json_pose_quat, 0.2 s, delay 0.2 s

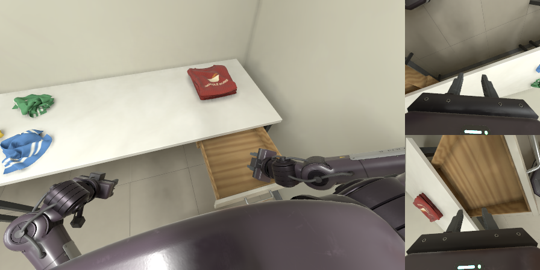R 338 -296 940, 58 0 -81, -73 45 -52, 44. L 397 278 957, 50 1 -86, 37 90 23, 42. Base. Head -15 55. Camera 123 -20 1530, 55 -15 -82, -26 -97 0
{"right": {"position": [0.338, -0.296, 0.940], "rotation": [0.260, -0.500, 0.810, -0.161], "gripper": 0.044}, "left": {"position": [0.397, 0.278, 0.957], "rotation": [0.254, 0.214, 0.941, 0.063], "gripper": 0.042}, "base": [0.000, 0.000, 0.000], "head": [-0.263, 0.958]}

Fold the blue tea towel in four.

{"right": {"position": [0.344, -0.298, 0.943], "rotation": [0.254, -0.496, 0.815, -0.160]}, "left": {"position": [0.393, 0.281, 0.958], "rotation": [0.253, 0.221, 0.939, 0.064]}, "base": [0.000, 0.000, -0.001], "head": [-0.263, 0.956]}
